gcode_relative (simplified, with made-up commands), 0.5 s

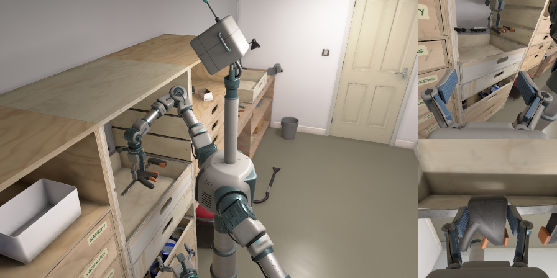R 359 -329 303, 0 -1 -100, -54 -84 1, 65. L 268 198 285, 24 -97 -3, -97 -24 9, 96. Base. Camera 334 1029 1216, -22 -85 -48, -97 25 -1

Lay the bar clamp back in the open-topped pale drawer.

T1 G91 G1 X27.0 Y-74.4 Z-76.3 A2.6 B4.7 C-17.3 S55.4
T2 G91 G1 X0.1 Y-0.4 Z0.0
